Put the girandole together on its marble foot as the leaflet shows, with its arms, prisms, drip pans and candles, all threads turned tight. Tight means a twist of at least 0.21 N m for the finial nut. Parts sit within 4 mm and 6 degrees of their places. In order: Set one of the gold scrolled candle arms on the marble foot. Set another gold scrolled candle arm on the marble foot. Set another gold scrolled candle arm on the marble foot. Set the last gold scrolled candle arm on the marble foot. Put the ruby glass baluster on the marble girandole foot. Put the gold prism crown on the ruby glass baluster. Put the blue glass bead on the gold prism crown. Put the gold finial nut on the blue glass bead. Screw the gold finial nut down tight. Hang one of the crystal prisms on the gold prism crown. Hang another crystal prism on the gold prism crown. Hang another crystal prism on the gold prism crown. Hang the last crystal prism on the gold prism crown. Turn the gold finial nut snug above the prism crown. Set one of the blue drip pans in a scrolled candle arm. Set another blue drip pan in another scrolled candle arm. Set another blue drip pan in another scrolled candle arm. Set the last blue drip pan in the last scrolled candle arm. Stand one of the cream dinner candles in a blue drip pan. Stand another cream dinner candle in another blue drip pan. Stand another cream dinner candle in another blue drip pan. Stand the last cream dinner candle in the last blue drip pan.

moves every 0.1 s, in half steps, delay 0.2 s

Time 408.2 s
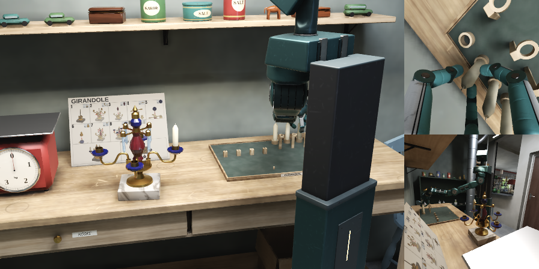C520 R614668741518593533419533452031t500476652i521512652m479512652e578620648

Rt500504500i496498500m504497500
Rt500504500i496498500m504497500
Rt500499500i499500500m505497500
Rt500502499i496498498m504498498
R500502500t500508496i490494494m509495494
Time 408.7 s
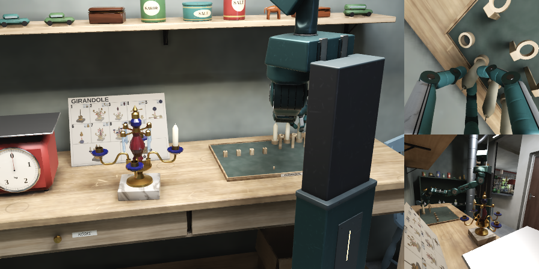C520 R614668741518593533419533452019t500481653i516509653m485508653e578620648

Rt500510495i487493493m511494493
Rt500509496
Rt500508497
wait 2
R500480500
R498456501
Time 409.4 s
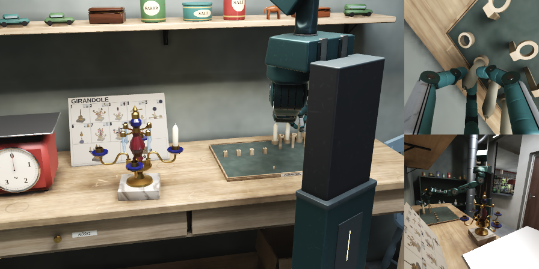C520 R614668740518593533419533452017t500483652i515509652m487508652e578620648

R490430509503498498500
R476414518507494496500
R449406527507488493500
R421408534506482491500
R394426533504478492500
